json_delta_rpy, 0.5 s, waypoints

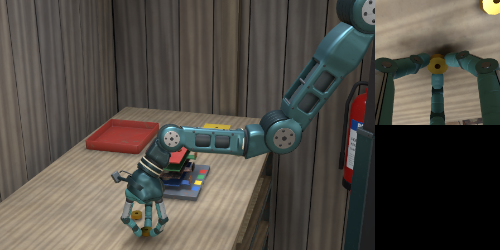R 551 -190 874, 0 0 -100, -100 4 0, 23, tips 0 -21 151, 18 10 151, -16 9 150. Base. Camera 1003 840 1555, -45 -82 -34, -87 49 0

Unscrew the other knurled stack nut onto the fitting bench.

{"arm": {"position": {"x": 0.0, "y": -0.3, "z": -7.2}, "rotation": {"roll": -0.1, "pitch": -0.1, "yaw": 0.5}, "grip": 0.19, "thumb": {"thumb_x": 0.0, "thumb_y": -2.8, "thumb_z": 0.2}, "index": {"index_x": 2.2, "index_y": 1.7, "index_z": 0.5}, "middle": {"middle_x": -2.2, "middle_y": 1.4, "middle_z": 0.5}}}
